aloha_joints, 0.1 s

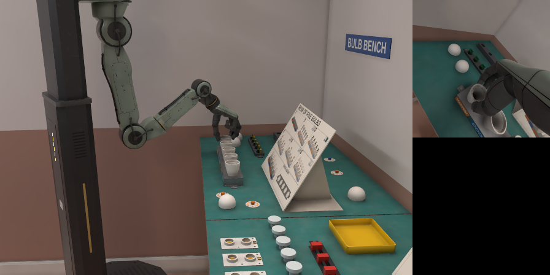R joints 10 1 125 2 -88 -4, 542 -51 85, 0 0 -100, 100 -10 0, 48, tips 19 22 149, 31 90 150, 8 90 150, -14 52 67. Torso joints 640. Base. Camera -460 -1529 593, 50 82 -28, 85 -53 -2
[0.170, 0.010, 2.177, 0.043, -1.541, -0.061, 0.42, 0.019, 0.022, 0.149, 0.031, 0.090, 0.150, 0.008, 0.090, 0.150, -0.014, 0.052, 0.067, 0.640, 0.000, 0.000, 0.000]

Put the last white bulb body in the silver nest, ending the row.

[0.170, 0.009, 2.175, 0.044, -1.539, -0.062, 0.44, 0.019, 0.022, 0.149, 0.031, 0.091, 0.150, 0.008, 0.091, 0.150, -0.014, 0.052, 0.067, 0.640, 0.000, 0.000, 0.000]
